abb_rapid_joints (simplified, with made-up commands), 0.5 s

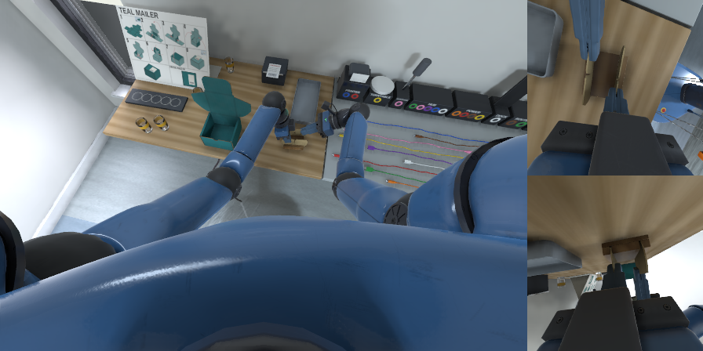R joints 24 22 69 52 -100 84, 562 -246 836, 17 77 -61, -98 22 1, 1. L joints -34 35 61 17 -89 -67, 529 -167 838, -6 -30 -95, -98 21 0, 1. Torso joints 662. Base. Camera 87 -7 1562, 37 -5 -93, -12 -99 0
T_ROB_R: MoveAbsJ [24.5,22.1,69.0,51.7,-100.4,83.7], v10, fine, tool0;
T_ROB_R: g_MoveTo 0.7;
T_ROB_L: MoveAbsJ [-34.2,35.2,61.5,16.6,-89.5,-67.1], v10, fine, tool0;
T_ROB_L: g_MoveTo 0.7;
Set_torso [662.0];
Set_base [0.0,0.0,0.0];

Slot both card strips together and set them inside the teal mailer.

T_ROB_R: MoveAbsJ [28.1,21.1,80.5,62.6,-107.0,86.5], v200, fine, tool0;
T_ROB_R: g_MoveTo 0.3;
T_ROB_L: MoveAbsJ [-32.5,31.8,76.8,19.3,-98.2,-60.6], v150, fine, tool0;
T_ROB_L: g_MoveTo 0.3;
Set_base [0.0,0.1,0.0];
